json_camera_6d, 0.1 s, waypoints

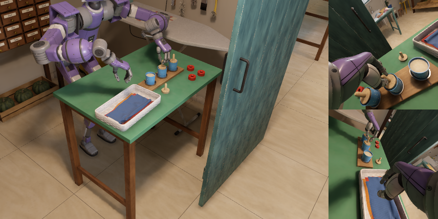R -222 -161 1661, -5 79 61, 96 -13 26, 21, tips 15 29 124, 21 64 125, 4 65 125, -13 65 122. L -9 -290 1899, -6 79 61, -79 -41 46, 6, tips 15 -35 124, 24 -56 125, 7 -55 125, -10 -43 56. Base. Camera 1853, 5 -79 -61
{"right": {"position": [-0.222, -0.161, 1.661], "rotation": [-0.286, -0.595, 0.751, 0.957, -0.135, 0.258], "gripper": 0.021, "thumb": [0.015, 0.029, 0.124], "index": [0.021, 0.064, 0.125], "middle": [0.004, 0.065, 0.125], "ring": [-0.013, 0.065, 0.122]}, "left": {"position": [-0.009, -0.290, 1.899], "rotation": [-0.613, 0.455, -0.646, -0.788, -0.410, 0.459], "gripper": 0.006, "thumb": [0.015, -0.035, 0.124], "index": [0.024, -0.056, 0.125], "middle": [0.007, -0.055, 0.125], "ring": [-0.010, -0.043, 0.056]}, "base": [0.000, 0.000, 0.000]}

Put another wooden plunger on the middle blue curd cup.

{"right": {"position": [-0.222, -0.161, 1.660], "rotation": [-0.283, -0.597, 0.750, 0.958, -0.132, 0.256], "gripper": 0.021, "thumb": [0.015, 0.027, 0.124], "index": [0.021, 0.065, 0.125], "middle": [0.004, 0.065, 0.125], "ring": [-0.013, 0.065, 0.122]}, "left": {"position": [-0.009, -0.289, 1.900], "rotation": [-0.621, 0.455, -0.638, -0.782, -0.409, 0.470], "gripper": 0.000, "thumb": [0.015, -0.043, 0.121], "index": [0.023, -0.053, 0.125], "middle": [0.006, -0.052, 0.124], "ring": [-0.010, -0.043, 0.056]}, "base": [0.000, 0.000, 0.000]}
